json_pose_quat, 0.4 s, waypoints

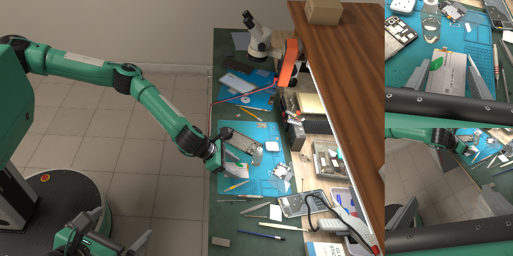R 604 -360 280, 31 77 -56, 93 -36 1, 110. L 877 -19 26, 77 -1 -64, 0 -100 2, 63. Camera 761 -604 832, -4 69 -73, 100 6 0
{"right": {"position": [0.604, -0.360, 0.280], "rotation": [0.259, -0.727, -0.503, -0.389], "gripper": 0.110}, "left": {"position": [0.877, -0.019, 0.026], "rotation": [0.007, 0.906, 0.005, 0.423], "gripper": 0.063}}

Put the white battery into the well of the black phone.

{"right": {"rotation": [0.258, -0.727, -0.503, -0.389]}, "left": {"position": [0.878, -0.016, 0.044], "rotation": [0.008, 0.905, 0.005, 0.424], "gripper": 0.055}}
